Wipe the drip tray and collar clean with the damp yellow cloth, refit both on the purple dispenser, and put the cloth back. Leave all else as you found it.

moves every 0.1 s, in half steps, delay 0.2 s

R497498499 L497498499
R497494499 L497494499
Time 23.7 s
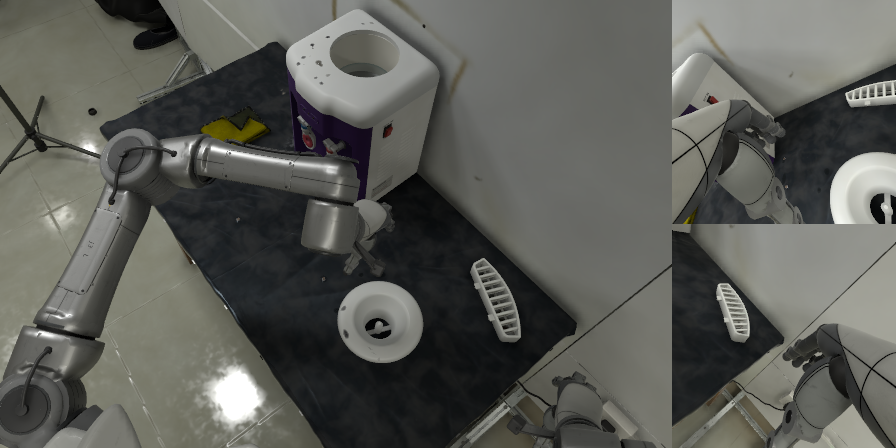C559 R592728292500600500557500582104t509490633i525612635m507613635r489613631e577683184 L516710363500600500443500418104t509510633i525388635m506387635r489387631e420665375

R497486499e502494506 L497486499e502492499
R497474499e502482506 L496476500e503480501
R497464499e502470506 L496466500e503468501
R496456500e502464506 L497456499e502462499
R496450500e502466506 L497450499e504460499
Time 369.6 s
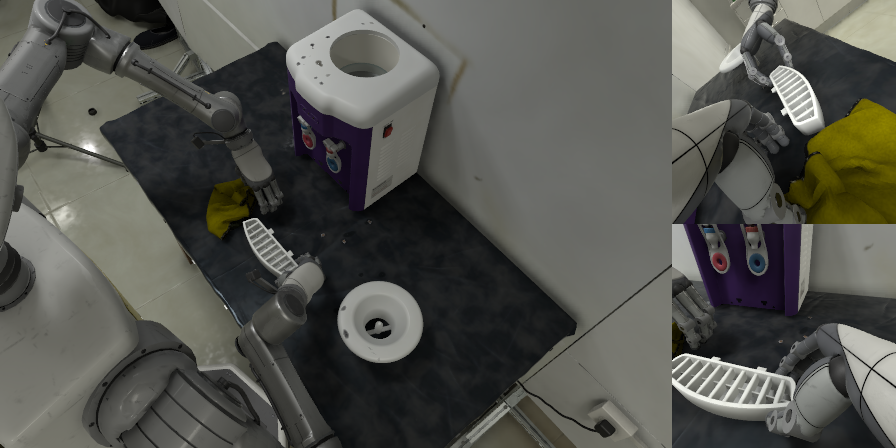C559 R475762376464582544577500564039t514523634i525577636m507578636r488571631e504730255 L451758427499600500436500577071t511494633i525406635m507407635r488406631e370653445

Rt501518496 L484456509
Rt501518496 L478458515500500500500e477470501
Rt501518496 L465456527
Rt501518496 L455454533500500500500
Rt501518496 L456462530
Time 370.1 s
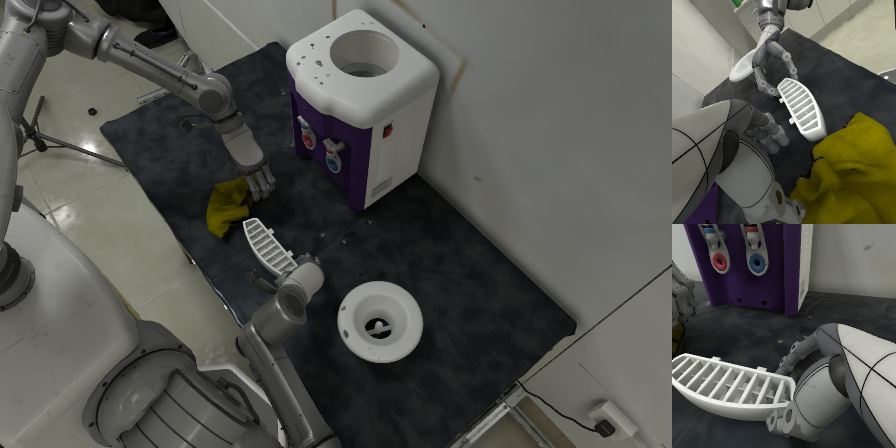C559 R475762376464582544577500564039t514523634i525577636m507578636r488571631e504731255 L447747431500600500436500577069t512492634i525406635m507407635r488406631e361645445

Rt501518496 L467472524
Rt502518496 L484486513
Rt502518496 L494496502
Rt502518496
Rt502518496
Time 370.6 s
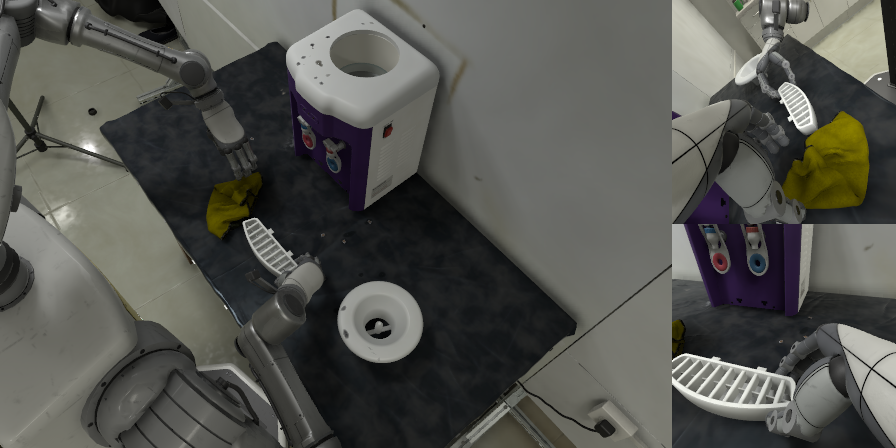C559 R475762376464582544577500564039t514523634i525577636m507578636r488571631e504731255 L438740437501600500436501577069t512492634i525406635m507407635r488406631e353642444

Rt502518496 L500500496
Rt502518496 L496518484
Rt502518496 L491538471e510514503
Rt502518496 L484552461500502500500
Rt502518496 L484556459
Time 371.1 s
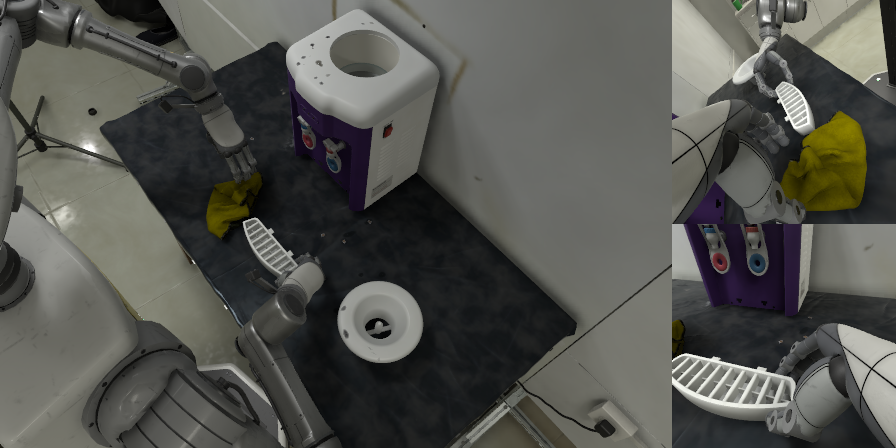C559 R475762376464582544577500564039t514523634i525577636m507578636r488571631e504731255 L437745435500600500436500577069t512492634i525406635m507407635r488406631e354643444

Rt502518496 L487550468503502501500
Rt502518496 L492538480
Rt502518496 L497530486
Rt502518496 L500526494
Rt502518496 L499526496e511520500
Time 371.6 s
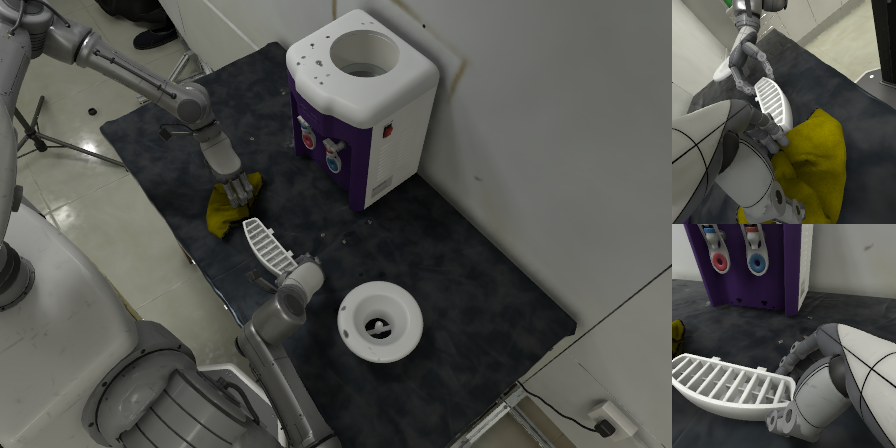C559 R475762376464582544577500564039t514523634i525577636m507578636r488571631e504731255 L434757428500600501438499578069t512492634i525406635m507407635r488406631e356650444

Rt502518496 L499522498e511516500
Rt502518496 L499512498e509508501
Rt502518496 L499504496500500500500
Rt502518496 Li500501501
Rt502518496
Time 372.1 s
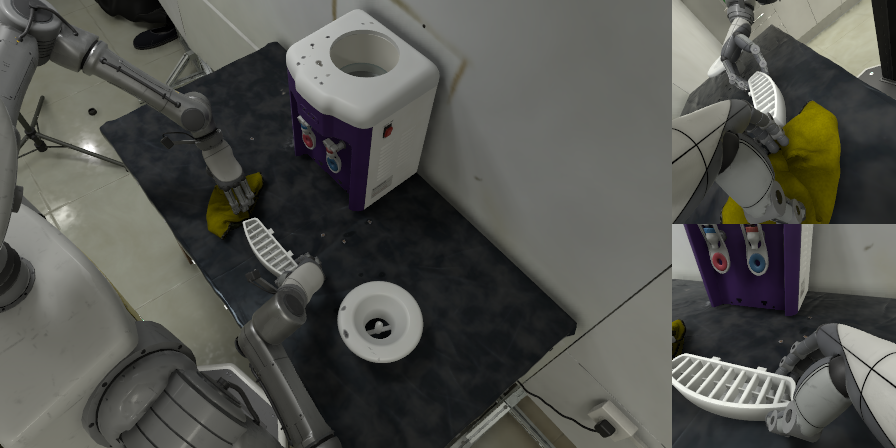C559 R475762376464582544577500564039t514523634i525577636m507578636r488571631e504731255 L435762427500600500438500578069t512492634i525406635m506407635r488406631e357653444

Rt502518496 Li500503501m500502501r500502500
Rt502518496 Lt501496500i500504500m500505501r500505500
Lr500505500
Li500503499m500505500r500505500
Lt501496500i500504500m500505500r500505500
Lt501496500i500505500m500505500r500505500
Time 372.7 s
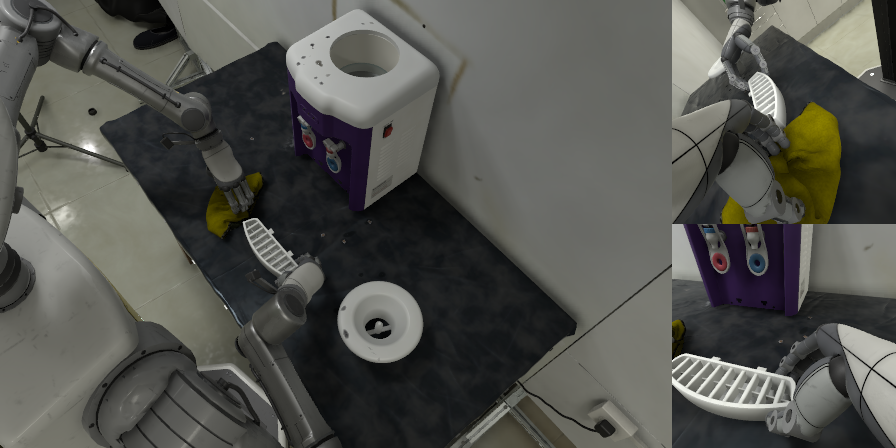C559 R475762376464582544577500564039t514523634i525577636m507578636r488571631e504731255 L435762427500600500438500578062t512489634i525411636m506411635r489411631e357653444

Lt501496500i500505500m500505500r500505500
L498500501t501496500i500505500m500505500r500505500
Lt501496500i500505500m500505500r500505500
Lt501496500i500505500m500504500r500505500
Lt501496500i500505500m500504500r500505500
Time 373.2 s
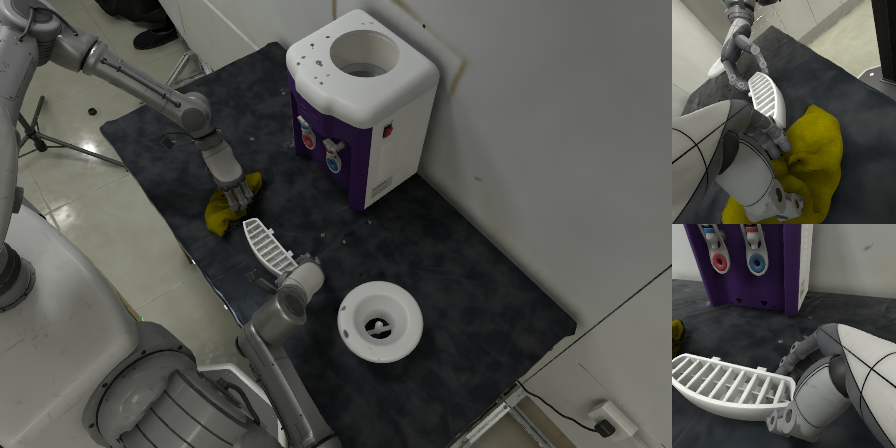C559 R475762376464582544577500564039t514523634i525577636m507578636r488571631e504731255 L435762427500600500438500578048t513483634i525419636m506419635r489420631e357653444

Lt501495500i500505500m500504501r500505500
Lt501495500i500506500m500504501r500505500
Lt501495500i500506500m500504501r500505500
Lt501495500i500506500m500505500r500505500
Lt501495500i500506500m500505500r500505500
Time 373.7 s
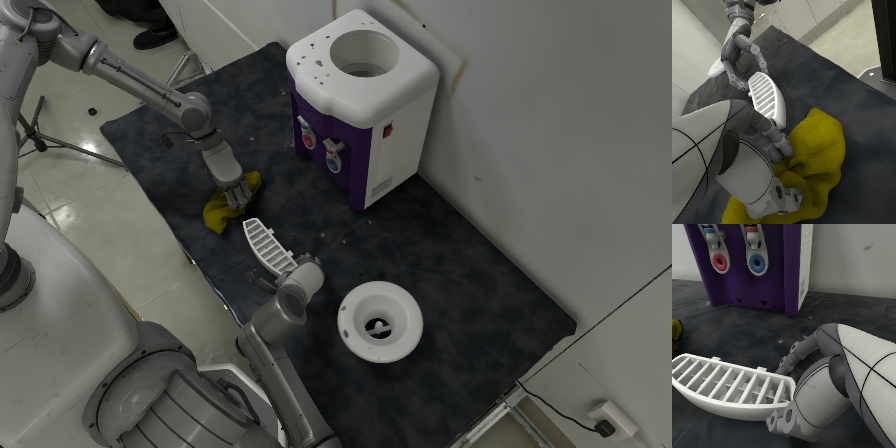C559 R475762376464582544577500564039t514523634i525577636m507578636r488571631e504731255 L435762427500600500438500578036t514477634i525426636m506424635r489426631e357653444

Lt501495500i500506500m500505500r500505500
Lt501495500i500507500m500505500r500506500
Lt501494500i500507499m500505500r500506500
Lt501494499i500507499m500505500r500506500
Lt501493499i500506499m500505500r500506499
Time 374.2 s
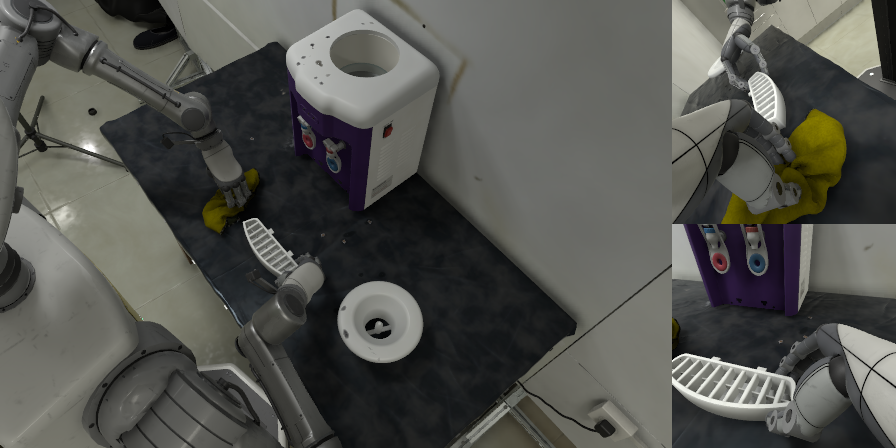C559 R475762376464582544577500564039t514523634i525577636m507578636r488571631e504731255 L435762427500600500438500578023t515472635i525435636m506431635r489434632e357653444

Lt501493500i499505500m500505500r500507499
Li499505500m500505500r500506499
Lt500499500i500506500m500505500r500506500
Lt500499499i500507499m500506500r500506500
Li500508499m500501500r500506499
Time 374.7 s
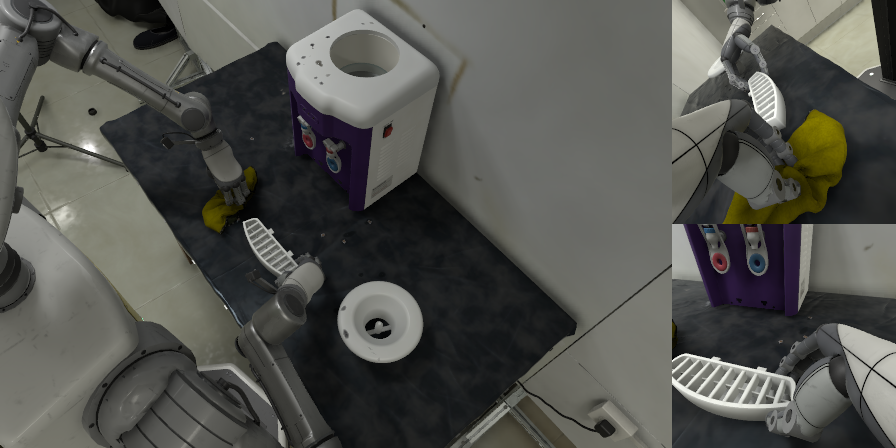C559 R475762376464582544577500564039t514523634i525577636m507578636r488571631e504731255 L435762427500600500438500578016t515471635i525441636m506436636r489442632e357653444

Lt502485497i498505498m500502498r500503499
Lt503471492i497510495m500505497
Lt505461486i496515492m500509496r500502499
Lt505460483i496516491m500511495r500503499
Lt505461483i497517491
